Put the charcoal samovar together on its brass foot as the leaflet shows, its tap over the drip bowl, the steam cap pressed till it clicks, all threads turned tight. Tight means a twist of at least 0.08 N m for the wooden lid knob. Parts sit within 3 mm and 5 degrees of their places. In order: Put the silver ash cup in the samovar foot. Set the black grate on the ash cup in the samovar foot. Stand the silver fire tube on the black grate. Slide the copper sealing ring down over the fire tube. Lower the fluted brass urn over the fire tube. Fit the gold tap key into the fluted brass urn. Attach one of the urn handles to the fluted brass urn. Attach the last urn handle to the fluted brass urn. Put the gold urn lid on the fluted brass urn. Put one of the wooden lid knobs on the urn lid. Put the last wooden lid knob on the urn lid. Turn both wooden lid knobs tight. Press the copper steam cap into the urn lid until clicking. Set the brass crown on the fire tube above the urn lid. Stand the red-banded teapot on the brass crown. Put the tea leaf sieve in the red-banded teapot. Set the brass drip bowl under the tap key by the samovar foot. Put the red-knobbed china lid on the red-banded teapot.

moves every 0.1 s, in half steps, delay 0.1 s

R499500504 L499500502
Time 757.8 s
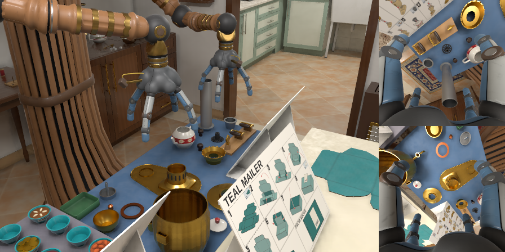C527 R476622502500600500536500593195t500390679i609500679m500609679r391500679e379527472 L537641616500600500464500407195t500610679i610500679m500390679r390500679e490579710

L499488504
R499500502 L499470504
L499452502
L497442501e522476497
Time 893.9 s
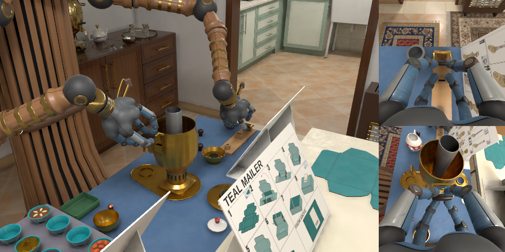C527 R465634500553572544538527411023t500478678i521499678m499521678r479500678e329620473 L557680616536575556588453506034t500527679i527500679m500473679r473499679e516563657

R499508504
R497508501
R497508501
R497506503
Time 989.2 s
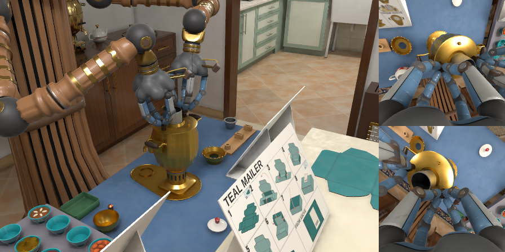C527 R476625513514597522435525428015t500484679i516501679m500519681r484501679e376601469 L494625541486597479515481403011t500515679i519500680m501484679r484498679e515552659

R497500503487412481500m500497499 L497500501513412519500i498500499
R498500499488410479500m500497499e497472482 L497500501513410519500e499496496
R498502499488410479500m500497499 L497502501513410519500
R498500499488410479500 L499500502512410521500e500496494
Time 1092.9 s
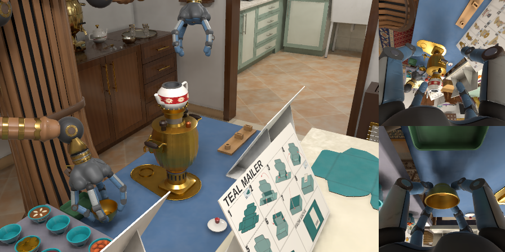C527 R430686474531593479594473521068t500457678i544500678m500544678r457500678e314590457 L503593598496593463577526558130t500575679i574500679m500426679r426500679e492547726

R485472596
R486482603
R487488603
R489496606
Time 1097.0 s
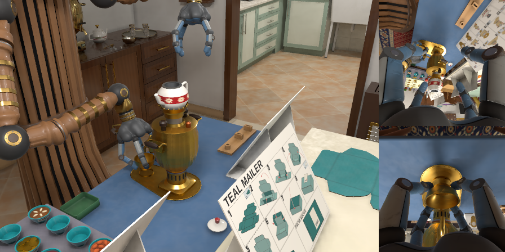C527 R454688548531593479594473522067t500457678i544499678m500544678r457500678e362630485 L504593598497593462577526558130t500575679i574500679m500426679r426500679e494548726

R482500509 L482500509 B509500500
R487500506 L487500506 B506500500
L491500503
hold
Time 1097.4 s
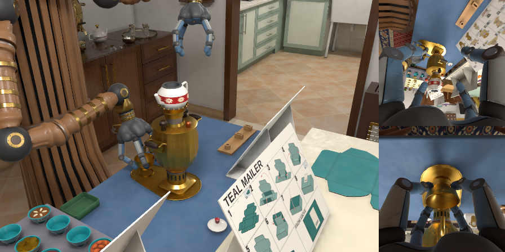C527 R454688547531593479594474522067t500457678i544499678m500544678r457500678e365631483 L504592598496593462577526558130t500575679i574500679m500426679r426500679e495548726

hold
hold
R498502499
hold
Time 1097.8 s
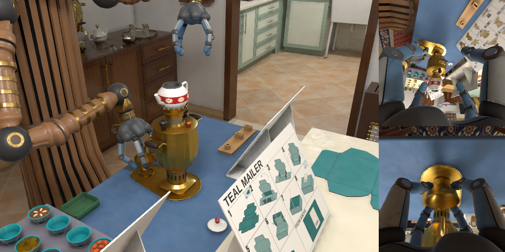C527 R454688548531593479594474522067t500457678i544500678m500544678r457500678e365631484 L503592599496593462577526558130t500575679i574500679m500426679r426500679e495548726

hold
hold
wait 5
R501514496501500498500
R504526495501500496500
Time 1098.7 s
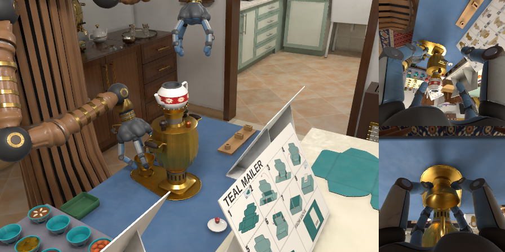C527 R454688547531593479594474522067t500457678i544500678m500544678r457500678e365631484 L503592598496593463577527558130t500575679i574500679m500426679r426500679e495548726

R502526494
R499520497
R498510499
hold
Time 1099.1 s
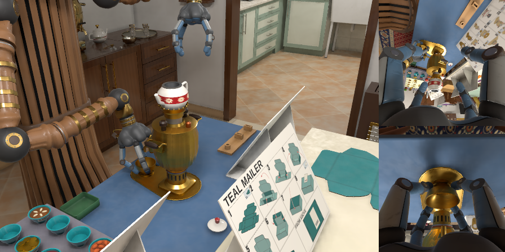C527 R455693547532592479594472521067t500457678i544499678m500544678r457500678e364631483 L503592598496593463577527558130t500575679i574500679m500426679r426500679e495548726

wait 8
Rt500501499i498500499m500498499r502500499
Rt500501500i499500500m500499500r501500500
Rt500499500i501500500m500501500r499500500
Rt500498500i502500500m500502500r498500500
Rt500498500i503500500m500503500r497500500
Rt500498500i502500500m500502500r498500500
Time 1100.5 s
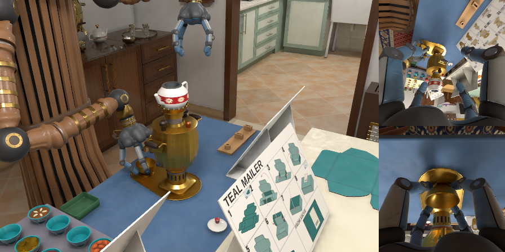C527 R455693547532592479594472521071t500455678i546499678m500546678r455500678e363631483 L503592598496593463577527558130t500575679i574500679m500426679r426500679e495548726

hold
hold
R498502499t500495500i504500500m500505500r494500500
Rt500489500i511500500m500511500r488500500
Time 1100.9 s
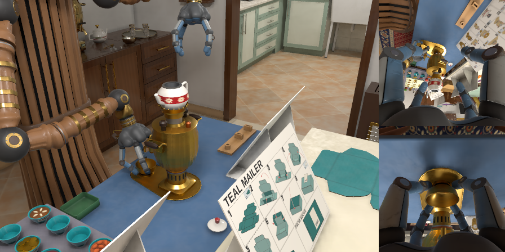C527 R455693547532592479594472521074t500453678i548499678m500547678r454500678e363631483 L503592598496593463577527558130t500575679i574500679m500426679r426500679e495548726

hold
Rt500490501m500507501
Rt500492501r496500500
Rt500492502i502501501
Rt500492502m500501500
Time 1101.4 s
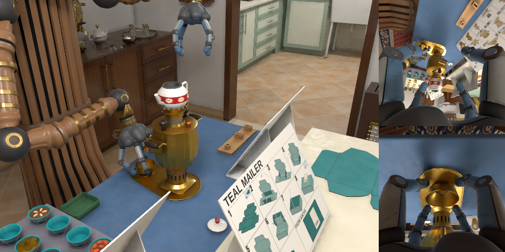C527 R455693547532592479594472521094t500445678i558499678m500558679r442500678e364631483 L503592598496593463577527558130t500575679i574500679m500426679r426500679e495548726

Rt500491502
hold
Rt500491501i501500500
hold
Rt500490501
Rt500490502
hold
hold
Rt500490502
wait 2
R488484505
R475464511
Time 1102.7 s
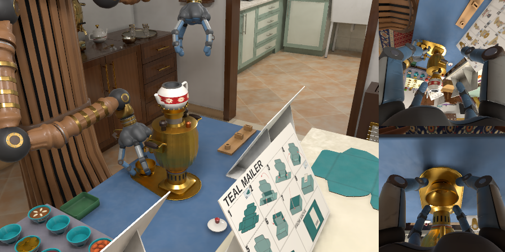C527 R455693547532592479594472521097t500442679i559500679m500559679r441500678e364631483 L503592598496593463577527558130t500575679i574500679m500426679r426500679e495548726

R458464524501500498500t500501500
R444476536t500507499
R435486544t500508499
R434490540t500503499i497500500m500497500r502500500
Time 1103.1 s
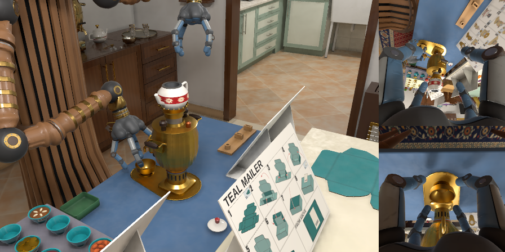C527 R447686552533592480593472521103t500436680i559500679m500559679r441500678e362631483 L503592598496593463577527558130t500575679i574500679m500426679r426500679e495548726

R443490515t500506499i492500500m500491500r508500500
R454488485501500503500t500511500i488500500m500488500r511500501
R461484445t500512500i488500500m500488500r511500500
R465480415503500505500t500512500i488500500m500488500r512500500
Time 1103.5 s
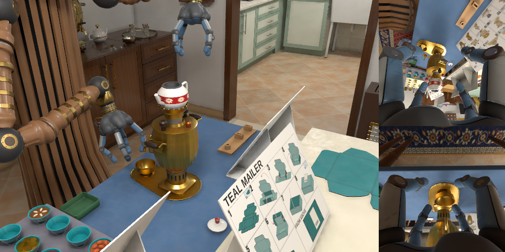C527 R435683555533592480593472522088t500444679i553500679m500552679r447500679e358630481 L503592599496593462577527558130t500575679i574500679m500426679r426500679e495548726

R469476402503500505500t500513500i488500500m500488500r512500500
R475474397503500505500t500512500i488500500m500488500r512500500
R482474395503500505500t500512500i488500500m500487500r512500500
R490476396503500505500t500513500i488500500m500488500r512500500
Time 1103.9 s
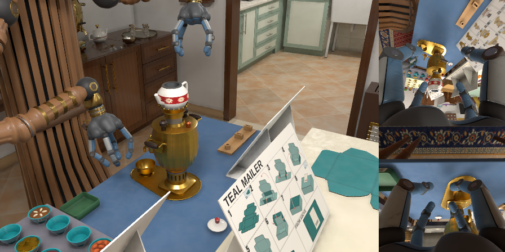C527 R429677535530594482594474521058t500461679i539500679m500538679r461500679e345616466 L503592598496593462577527558130t500575679i574500679m500426679r426500679e495549726

R501476395504500506500t500503499i495500498m500495498r505500498
R511476394504502506500t500502500i498500500m500498500r502500500
R523478396503500505500t500501500i499500500m500499500r501500500
R533482399503500505500t500505499i495500499m500495499r505500499
